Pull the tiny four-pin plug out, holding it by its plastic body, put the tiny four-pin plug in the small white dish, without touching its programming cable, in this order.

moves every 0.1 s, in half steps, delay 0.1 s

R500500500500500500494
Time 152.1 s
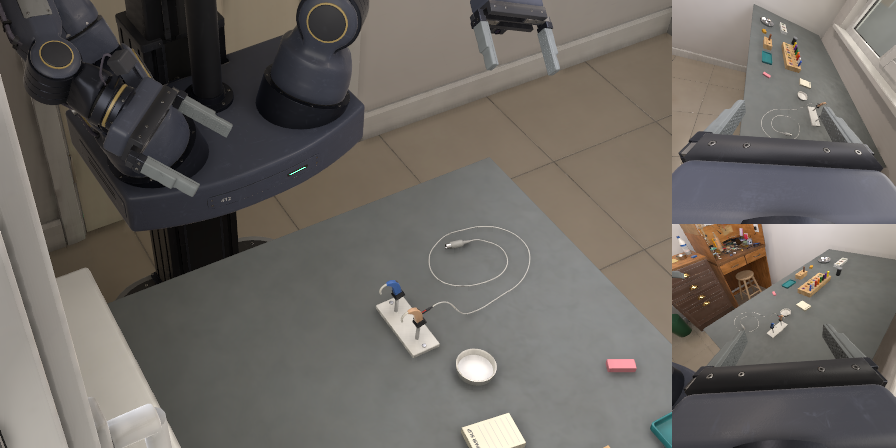C546 R464719496588540475472501404110e379664574 L577730562519542411411469466110e509654629

R512506500497500505500
R530518497494498513483
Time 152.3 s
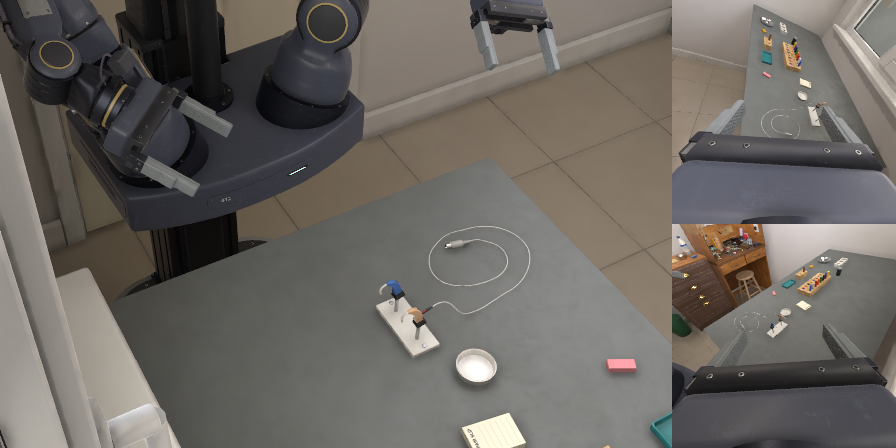C546 R464719496588540474472501404109e379664574 L577730562519542411411469466110e509654629

R556532494492496524500
R580544491489492530488
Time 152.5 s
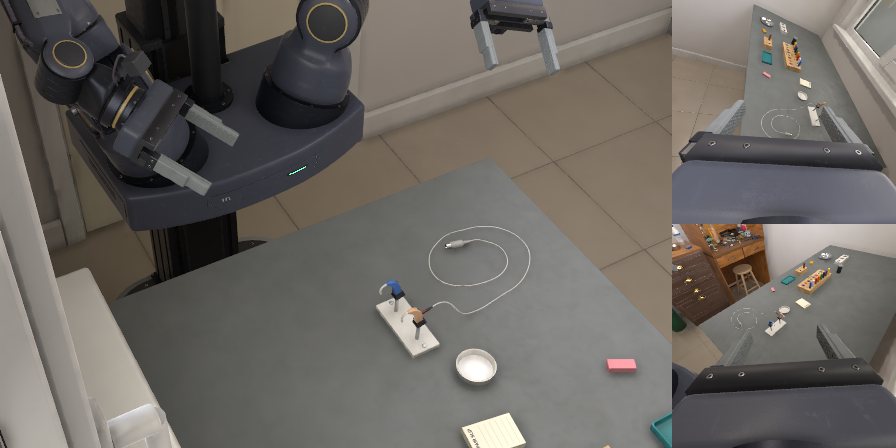C546 R468721495585545474473497404093e380664572 L577730562519542411411469466110e509654629

R596548491485486529500
R604550489483480528488
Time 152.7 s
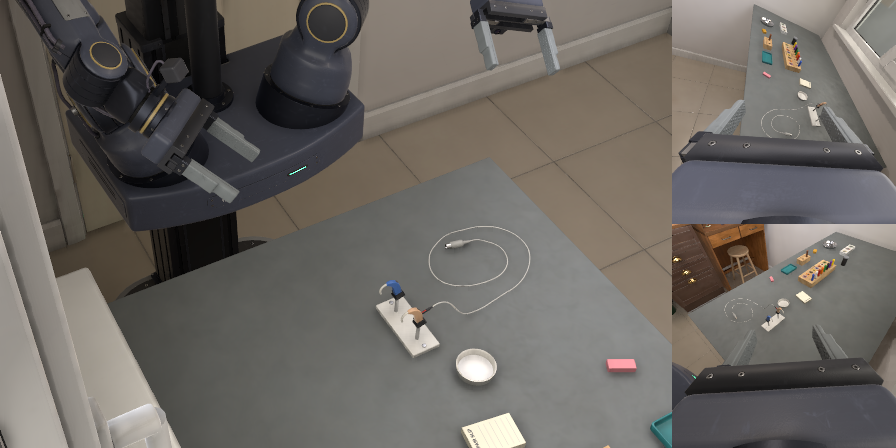C546 R477726494581554475477490403081e382661564 L577730562519542411411469466110e509654629

R604550489480474522500
R604552491479472518488
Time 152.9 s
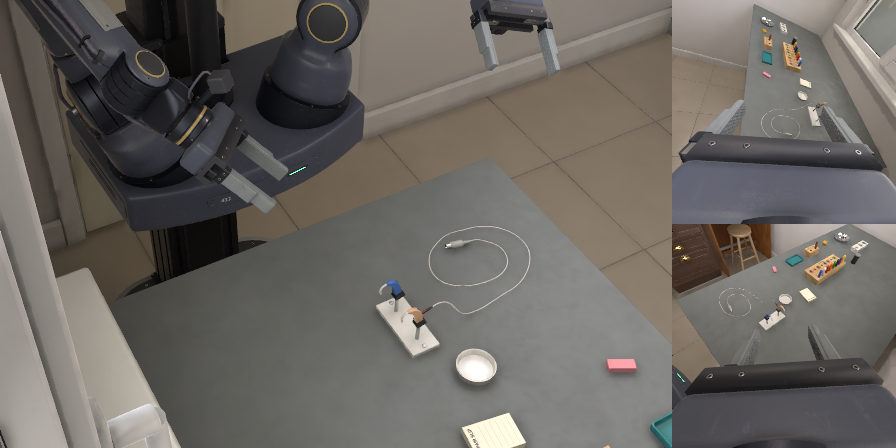C546 R488732493577560478486482403069e388658551 L577730562519542411411469466110e509654629

R602552493476472515500
R606552493474472513488
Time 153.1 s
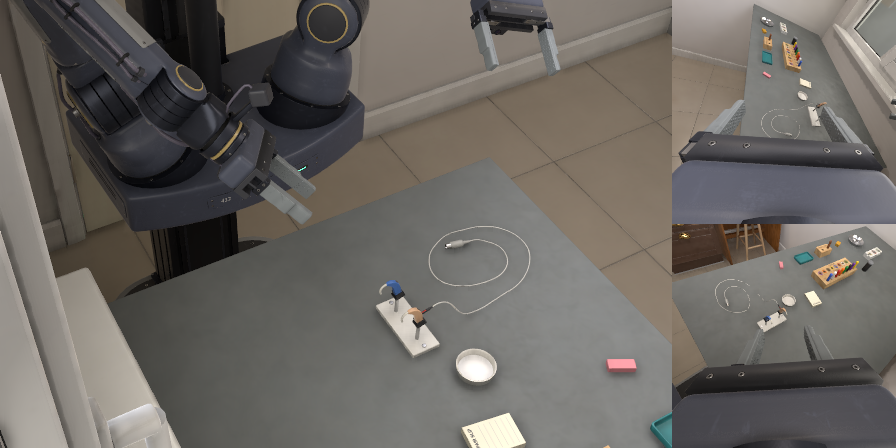C546 R498737492576563481497474403057e395657538 L577730562519542411411469466110e509654629

R605554495474472511500
R603558495472476511489
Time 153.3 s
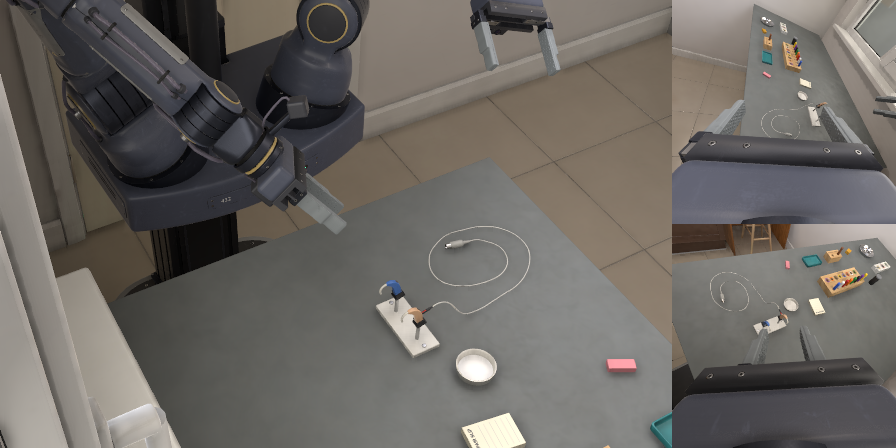C546 R506741491575564482505468405045e404658526 L577730562519542411411469466110e509654629

R597562496472480513500
R595568499470484514491
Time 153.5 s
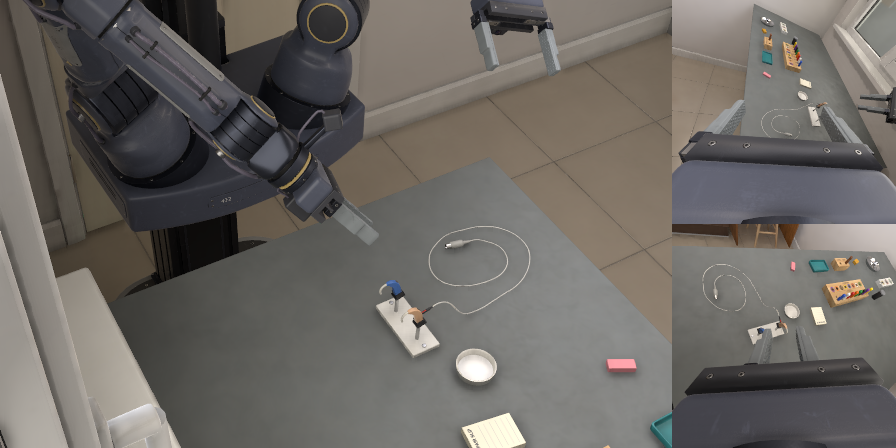C546 R520749490573566482517457411034e416660519 L578730562519542411411469466110e509654629

R581574497474490513500
R564586494477496510497
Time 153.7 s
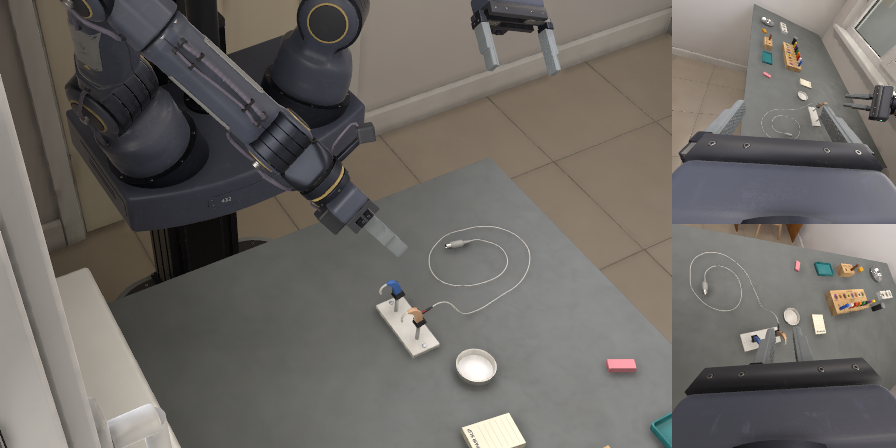C546 R530756490571568480524450417025e430662516 L578730562519542411411469466110e509654629

R543580490485498507500
R520562488494500503500
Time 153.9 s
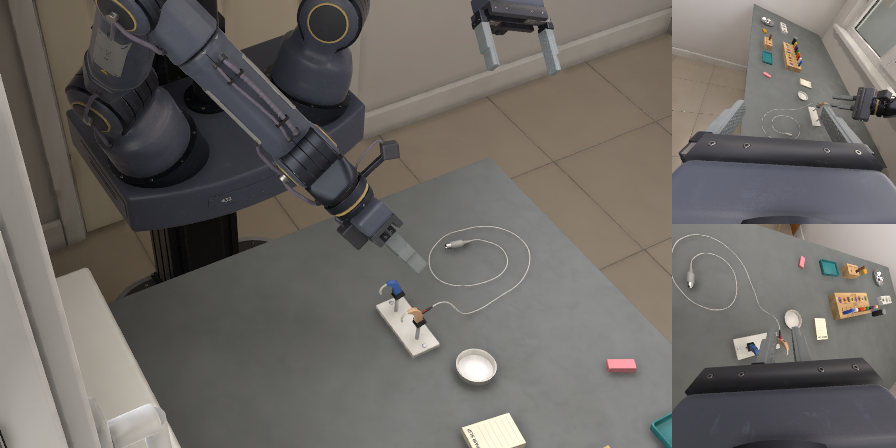C546 R535763490569569477527446420021e442665515 L578730562519542411411469466110e509654629

R508542490
R503528495
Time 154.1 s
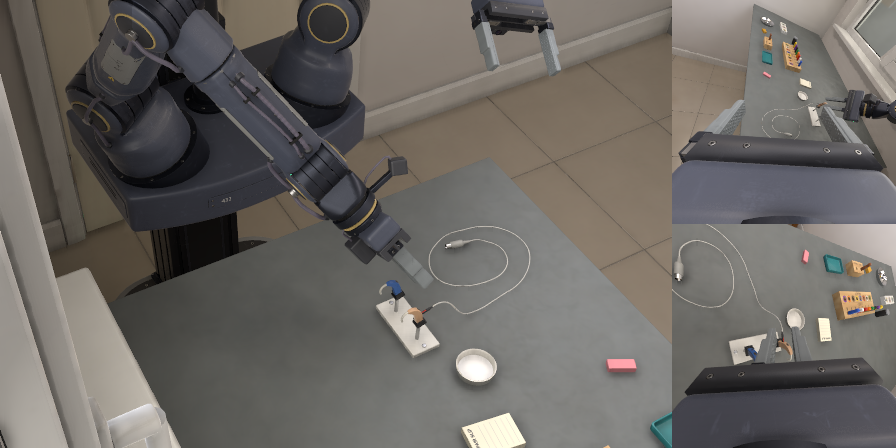C546 R538771488568569475528445421021e448669512 L578730562519542411411469466110e509654629

R501514496
R500508498
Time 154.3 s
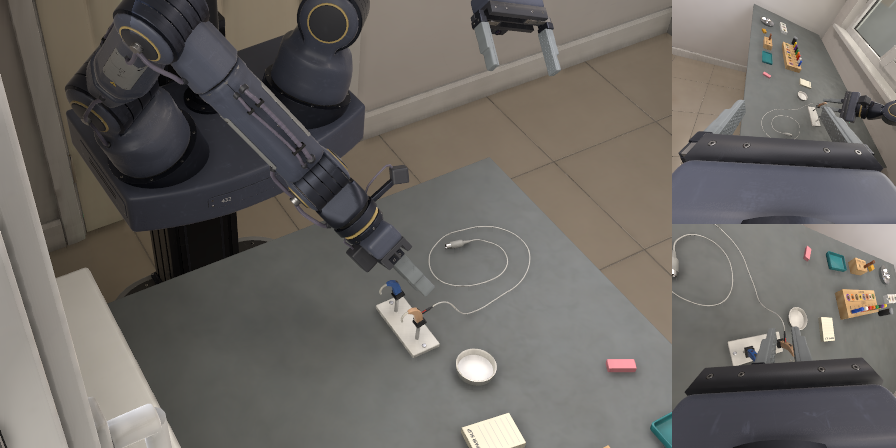C546 R539774488568569475528445421021e449672509 L578730562519542411411469466110e509654629

hold
R498502500
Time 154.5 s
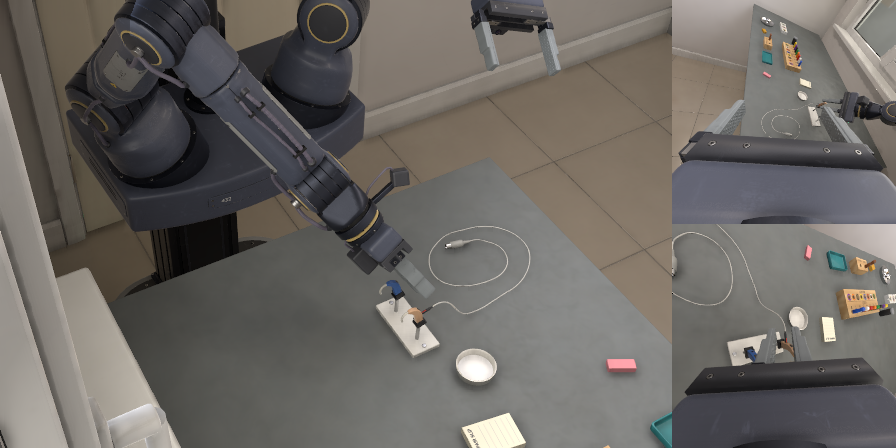C546 R539774488568569475528445421021e450673508 L578730562519542411411469466110e509654629

hold
hold
hold
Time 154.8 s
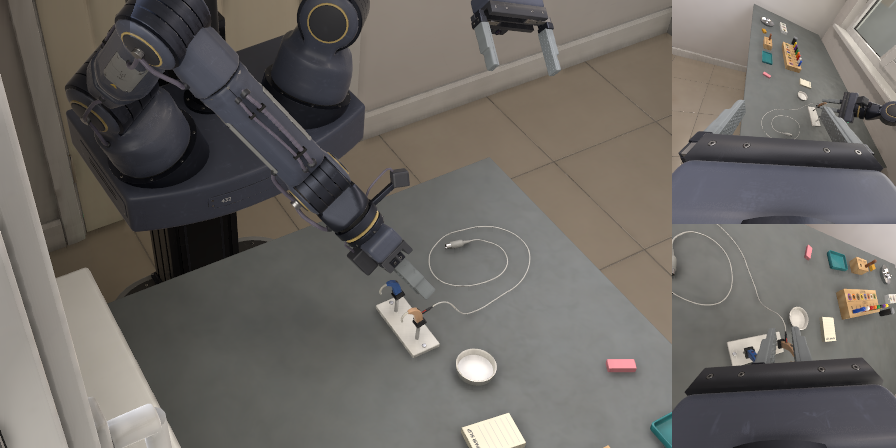C546 R539775488568569475527445421021e450673508 L578730562519542411411469466110e509654629

hold
hold
R496496501
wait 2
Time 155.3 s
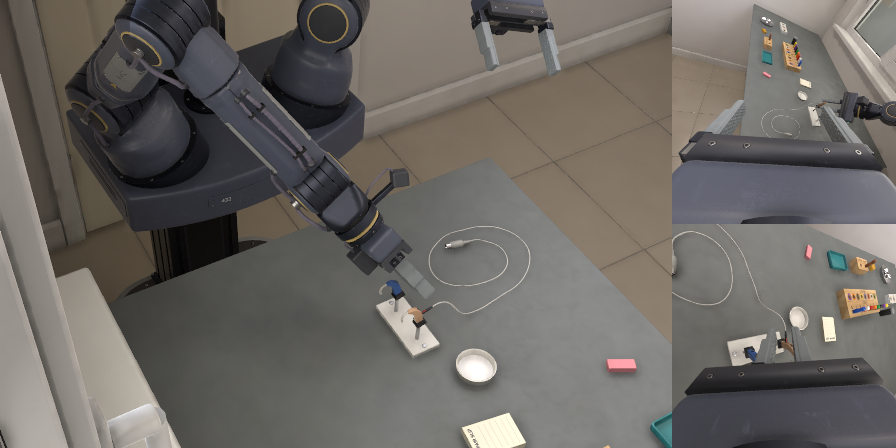C546 R539774488568569475527445421021e450673508 L578730562519542411411469466110e509654629

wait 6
R501510494500500500497
R504522487500500498497
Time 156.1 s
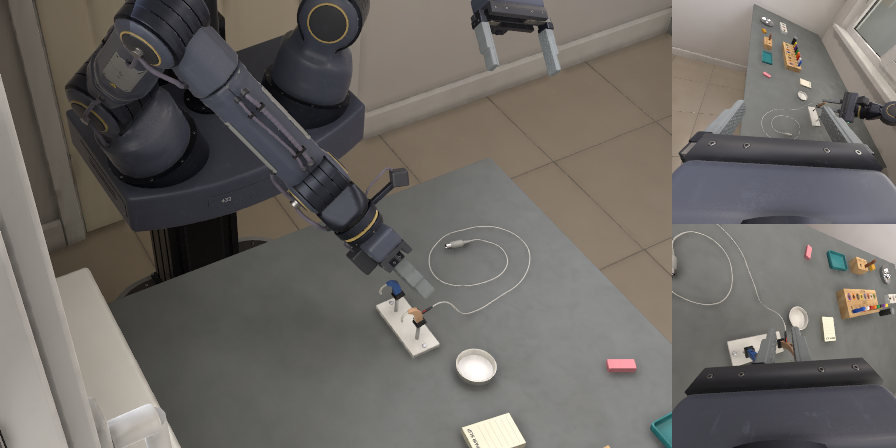C546 R539775488568569475527445421021e450673508 L578730562519542411411469466110e509654629

R503526485
R504518487
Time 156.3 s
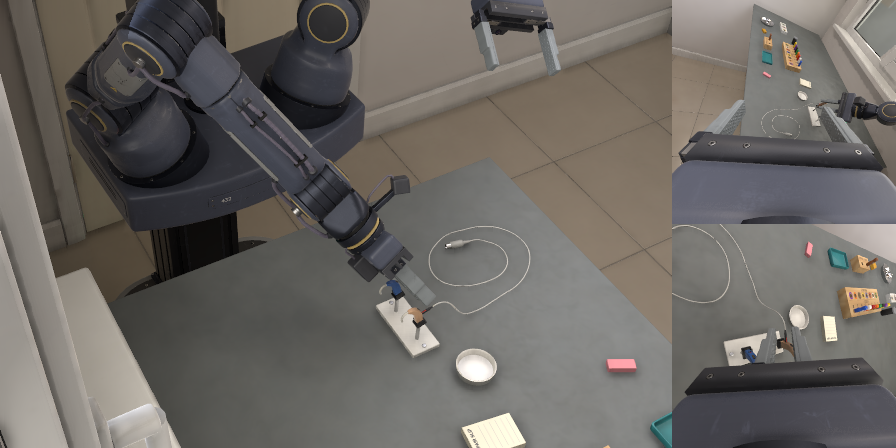C546 R539778486568569475527444421021e451675506 L578730562519542411411469466110e509654629

R502512491
R501508496498500500497
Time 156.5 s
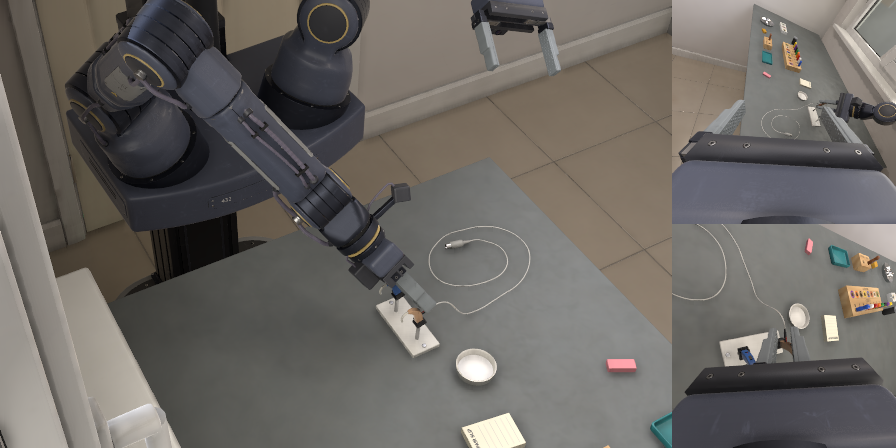C546 R540779484569568475527444421018e451677503 L578730562519542411411469466110e509654629

hold
hold
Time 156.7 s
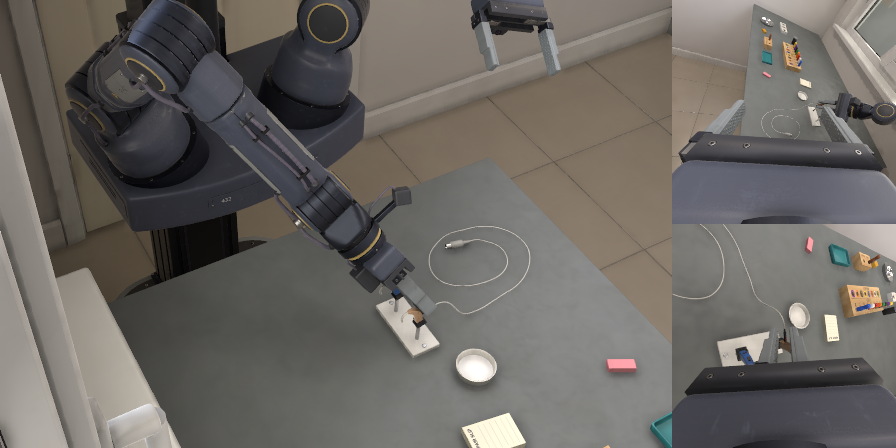C546 R540780484568568475527444422015e452678502 L578730562519542411411469466110e509654629

R498498500
R498498500500500500497
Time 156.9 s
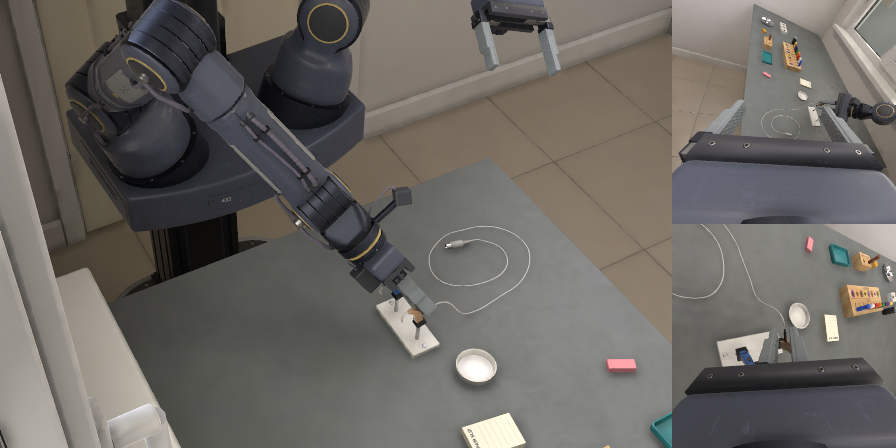C546 R540780484568568475527444422015e452678503 L578730562519542411411469466110e509654629

hold
R498498500500500500497
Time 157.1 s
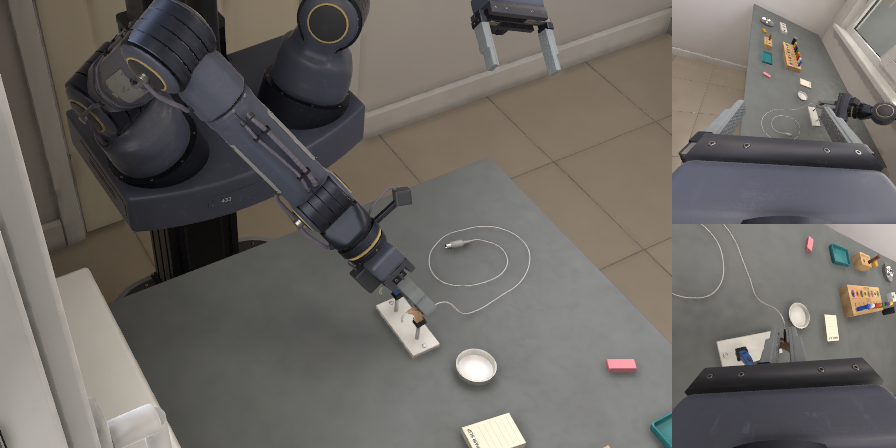C546 R540780484568569475527444422012e452678503 L578730562519542411411469466110e509654629

hold
R498498500500500500497
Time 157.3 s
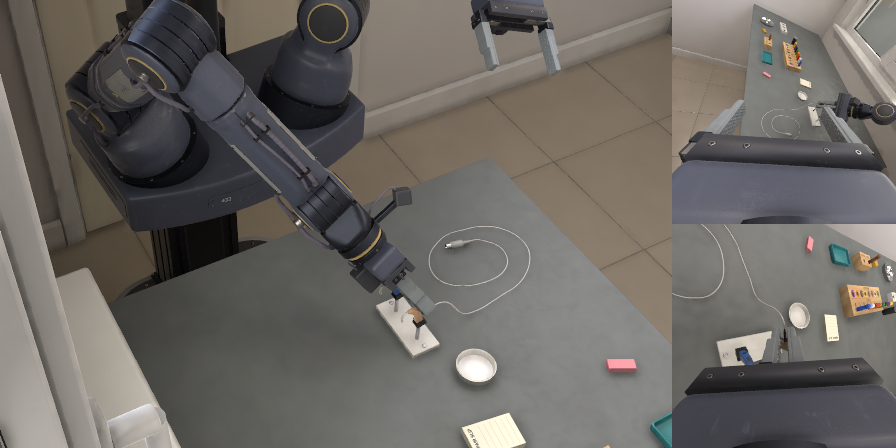C546 R540780484568569475527444422009e452678503 L578730562519542411411469466110e509654629

hold
R498500502502500500497
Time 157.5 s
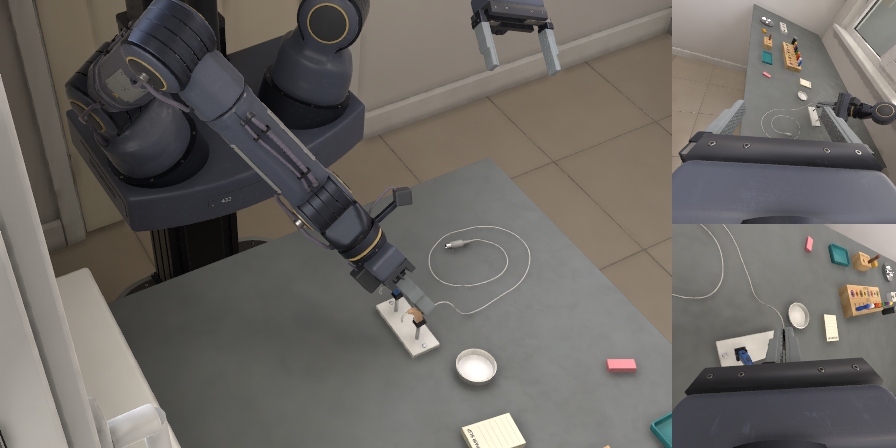C546 R540780484568569475527444422003e452678503 L578730562519542411411469466110e509654629

hold
hold
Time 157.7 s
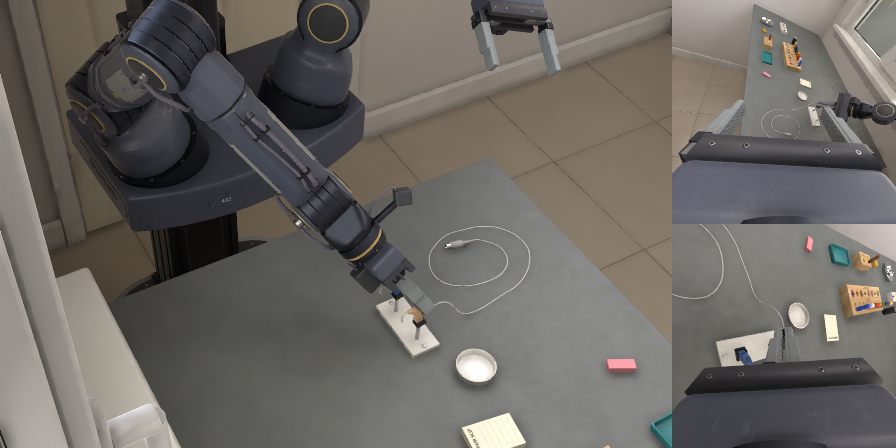C546 R540780484568569475527444422002e452678503 L578730562519542411411469466110e509654629

R498500502500500500506
hold
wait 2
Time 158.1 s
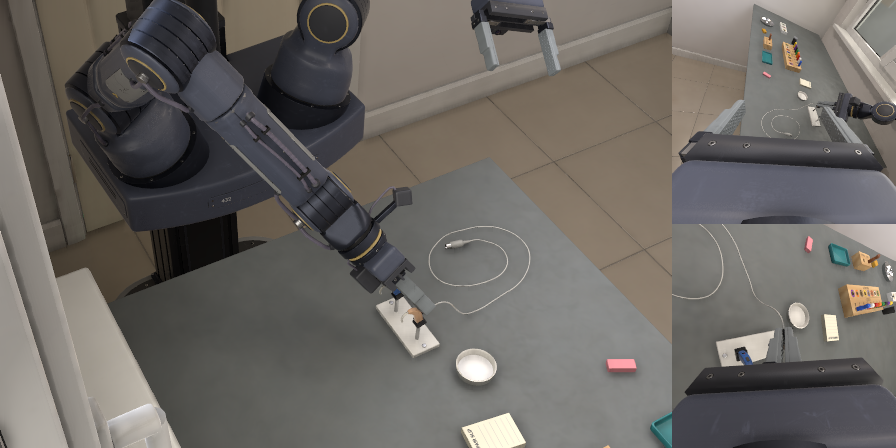C546 R540780484568569475527444422002e452678503 L578730562519542411411469466110e509654629

hold
hold
hold
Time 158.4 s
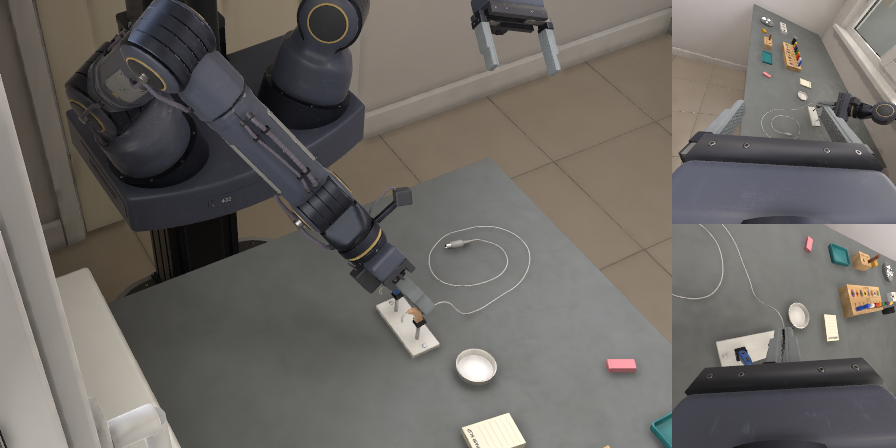C546 R540780484568569475527444422002e452678503 L578730562519542411411469466110e509654629

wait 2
R501498504
R503498506
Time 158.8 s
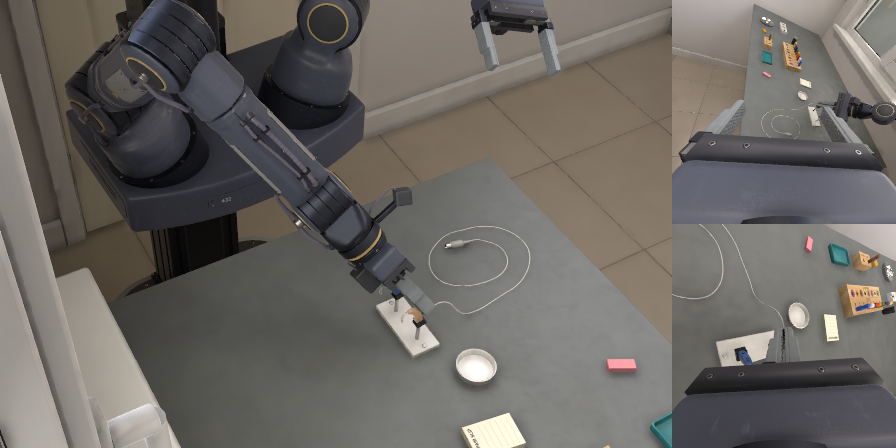C546 R540780484568569475527444422003e452678503 L578730562519542411411469466110e509654629

R508496509
R510496510
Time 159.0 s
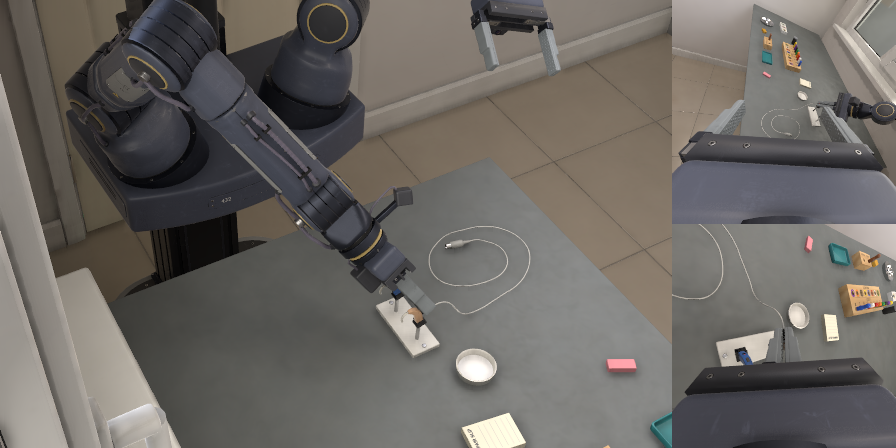C546 R540780484568569474527444422003e452678503 L578730562519542411411469466110e509654629

R514494512
R512494512
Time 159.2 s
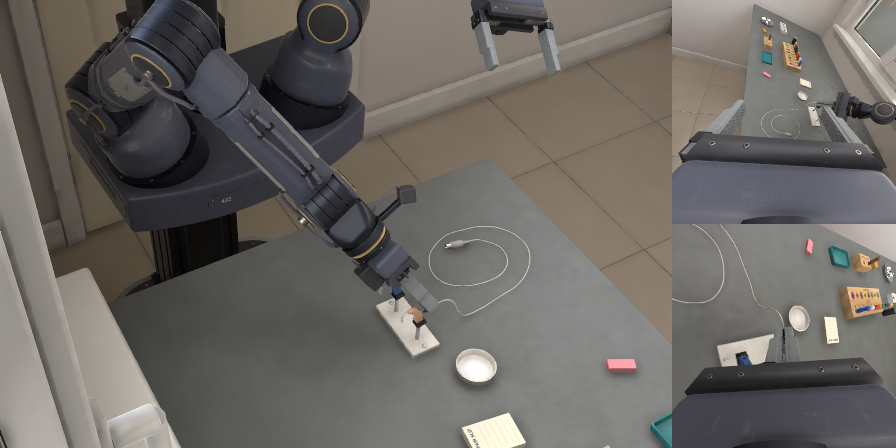C546 R542780485568569475527444421003e453678504 L578730562519542411411469466110e509654629

R514492508
R511494506
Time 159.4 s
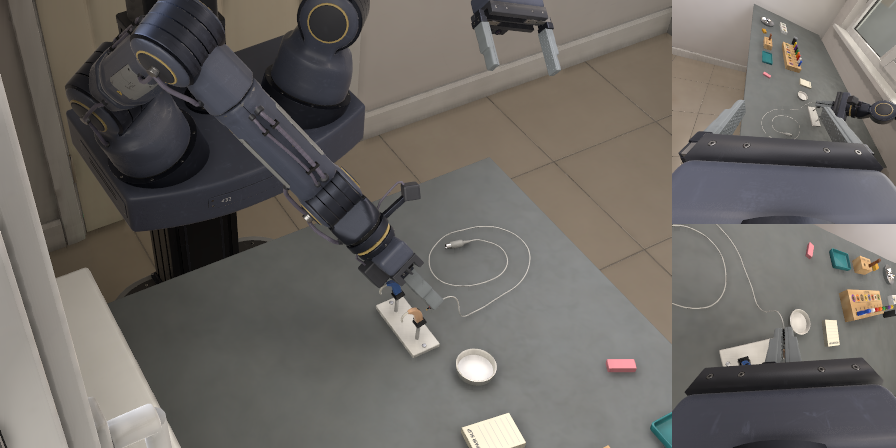C546 R543779486568569475527444421003e454678505 L578730562519542411411469466110e509654629

hold
R500496502
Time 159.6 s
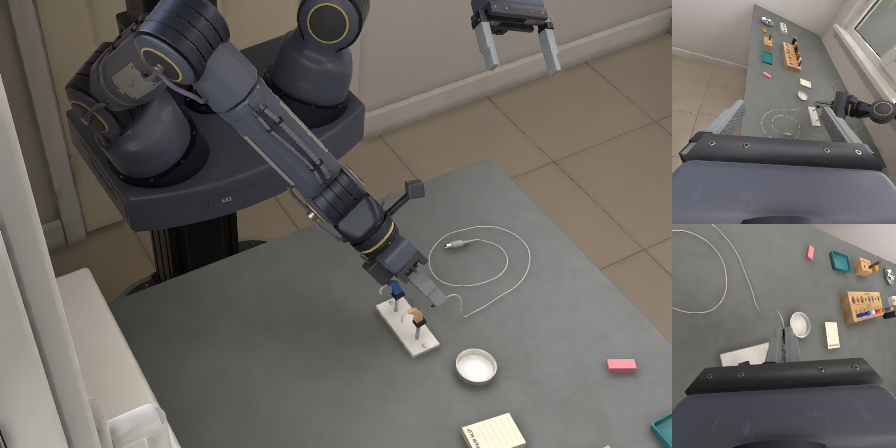C546 R545779487568569475527444421003e456677506 L578730562519542411411469466110e509654629

hold
R498498500
R500498500500502500500
